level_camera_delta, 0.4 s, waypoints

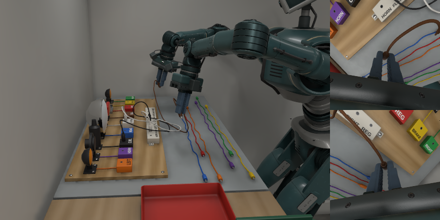R -23 353 1523, -24 96 11, -81 -26 52, 11. L 54 353 1107, -22 97 -14, 73 26 63, 11. Base. Camera 494, 0 30 95, 100 0 0

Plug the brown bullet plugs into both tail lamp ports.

R470495451463524522489 L485495566534475527489 B500500500
